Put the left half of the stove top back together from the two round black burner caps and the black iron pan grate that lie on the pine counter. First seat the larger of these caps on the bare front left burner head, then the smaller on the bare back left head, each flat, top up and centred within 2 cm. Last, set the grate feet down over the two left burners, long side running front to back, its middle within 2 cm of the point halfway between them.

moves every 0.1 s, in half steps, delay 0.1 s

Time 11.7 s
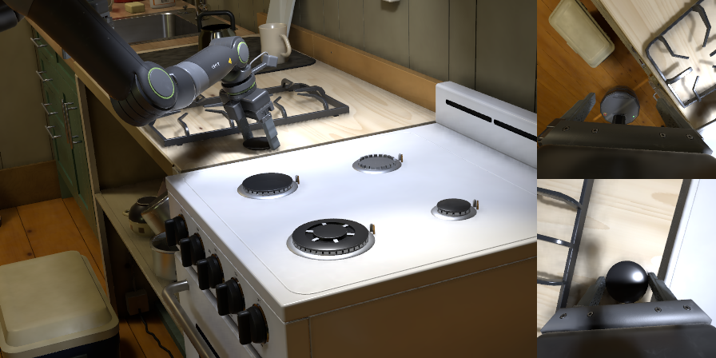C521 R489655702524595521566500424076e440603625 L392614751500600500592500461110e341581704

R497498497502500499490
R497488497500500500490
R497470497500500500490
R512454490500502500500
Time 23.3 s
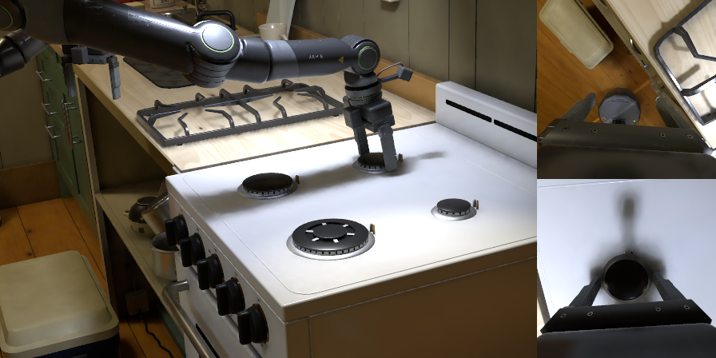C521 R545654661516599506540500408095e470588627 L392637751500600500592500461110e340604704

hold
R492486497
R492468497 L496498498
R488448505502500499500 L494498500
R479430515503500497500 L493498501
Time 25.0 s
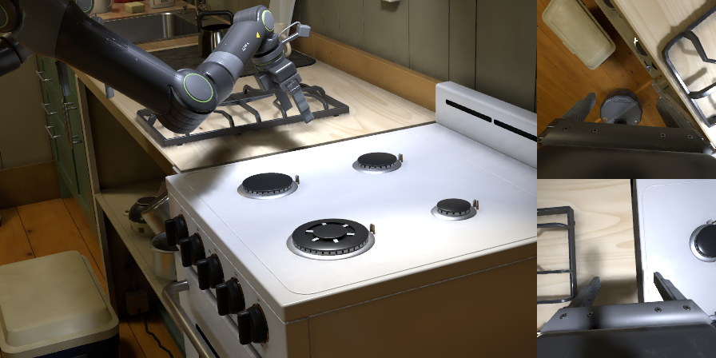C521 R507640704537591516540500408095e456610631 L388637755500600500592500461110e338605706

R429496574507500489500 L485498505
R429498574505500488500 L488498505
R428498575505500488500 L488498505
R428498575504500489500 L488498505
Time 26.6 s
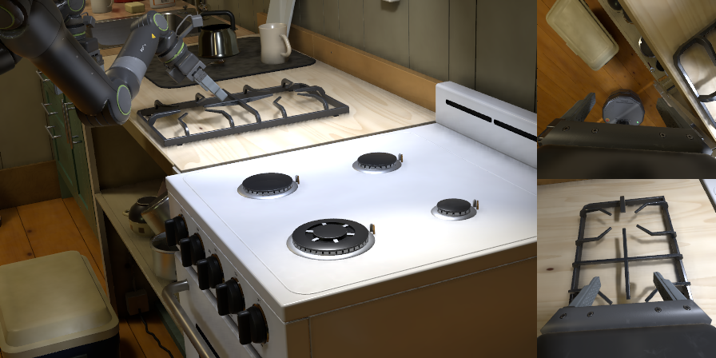C521 R463640754559577525539500408095e413618672 L382636759500600500592500461110e335606708

hold
L496498498
R502498499 L495498497
L495498497
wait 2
R506508500502500499460
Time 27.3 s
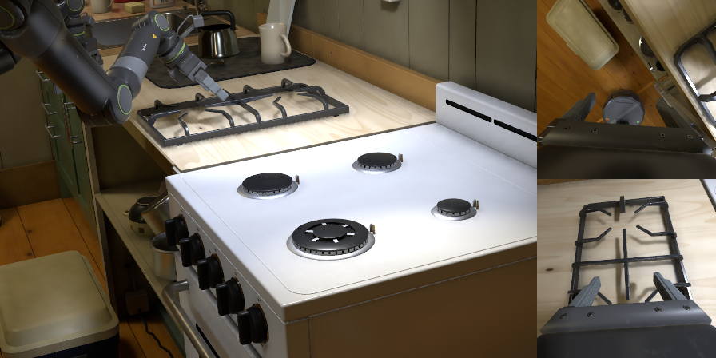C521 R463640754559577525539500408095e413618672 L382636759500600500592500461110e334607708

R515520505502500499460
R525532508499500498460
R530536511
R529538509500500500500
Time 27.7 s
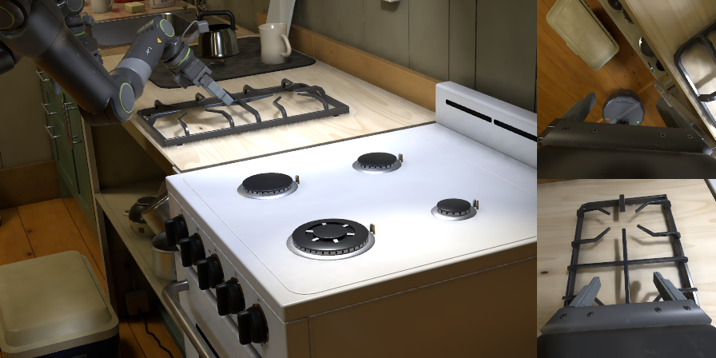C521 R468646756560576525538500408095e416616672 L382636758500600500592500461110e334607708

R526534509
R521522509
R515512505500500500462
R508502503
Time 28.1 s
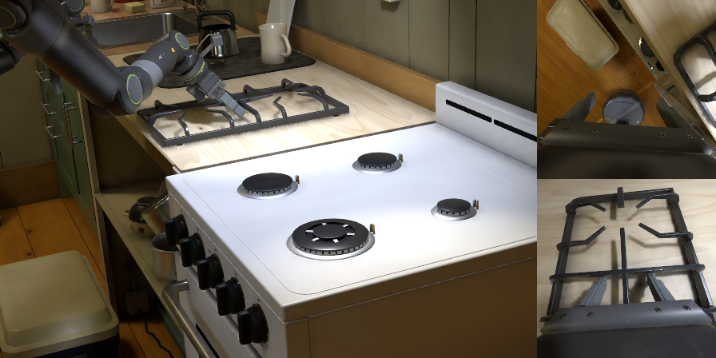C521 R473652758560576525538500408065e418613674 L382636759500600500592500461110e334607708

R506496500 L496498498
R504494502
hold
hold
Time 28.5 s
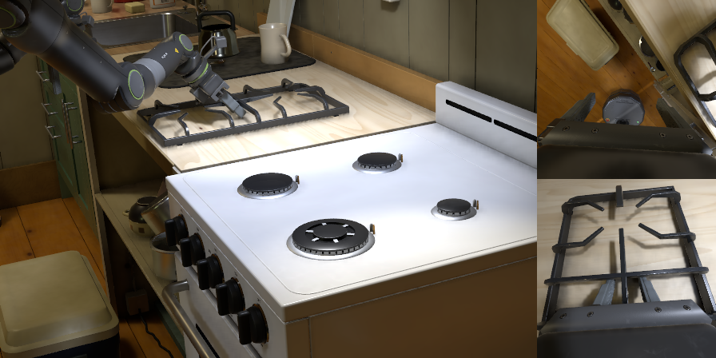C521 R475653758559577524538500407042e419612675 L382636758500600500592500461110e334607708

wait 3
R501492502502498499460
R501492502502498499460
R501492502502498499460
hold
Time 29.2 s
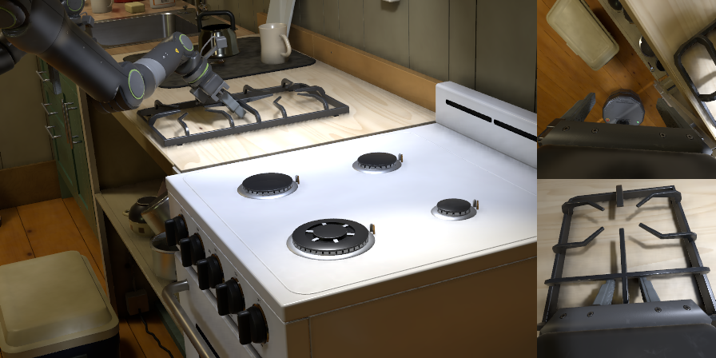C521 R475654758559577524538500407042e419612675 L382636759500600500592500461110e334607708

R501492502502498499468
hold
hold
R502492499
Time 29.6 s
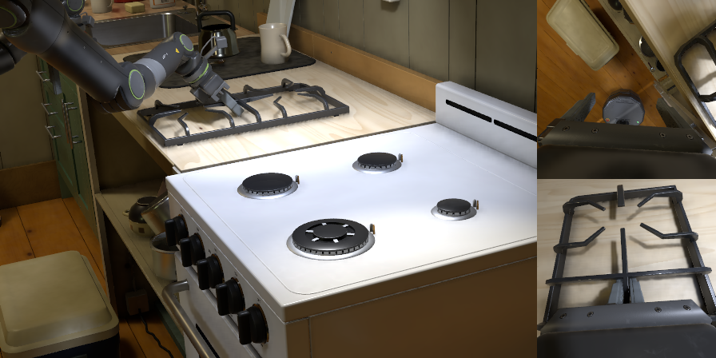C521 R475654759559577525538500408010e419612675 L382636759500600500592500461110e334607708

R502486499
R502476499
R502460499
R502442499
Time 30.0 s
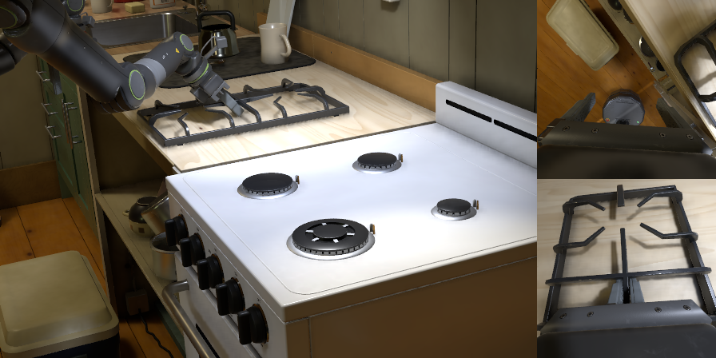C521 R475654759559577524538500408010e419612675 L382637759500600499592500461110e334607708

R498428501
R492418499
R489434499
R493456501
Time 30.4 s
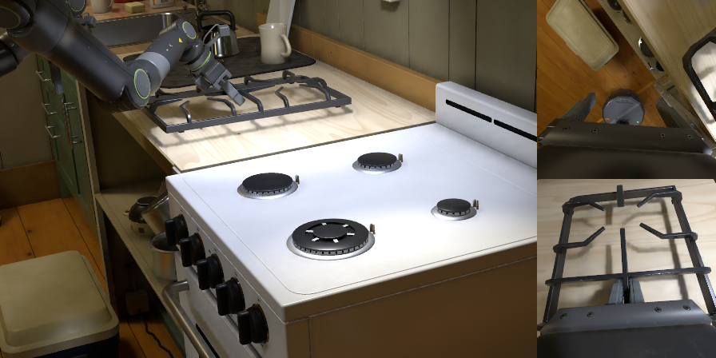C521 R476646758557578524538500408010e421611675 L383636759500600499592500461110e334607708

hold
R497476500
hold
hold
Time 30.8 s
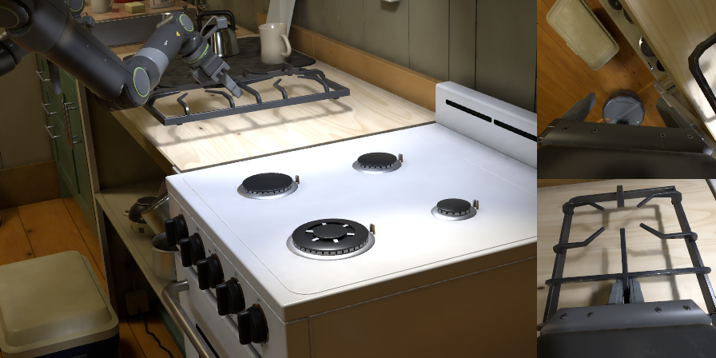C521 R475643759558578524539500408010e421611675 L382637759500600499592500461110e334607708

R492478497
hold
R493480495502500496500
R497480484
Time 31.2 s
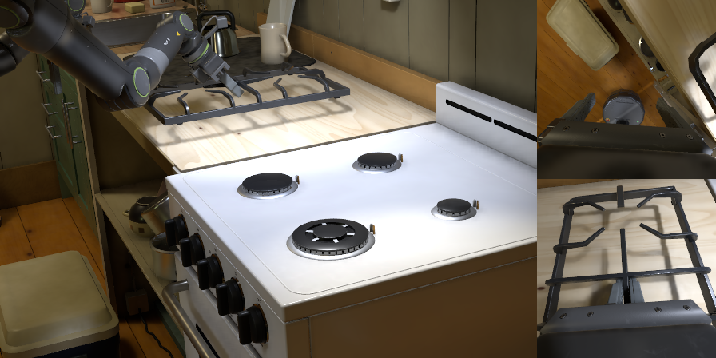C521 R475642759558578524539500408010e421611675 L382636759500600500592500461110e334607708

R504480470
R512482450
R521482435
R528482418
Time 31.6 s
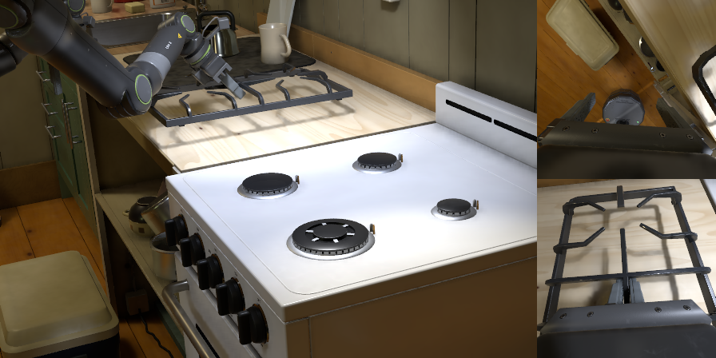C521 R477642753558578525539500408010e423615670 L382637759500600499592500461110e334607708

R531482407
R532482402
R532484402
R533484400
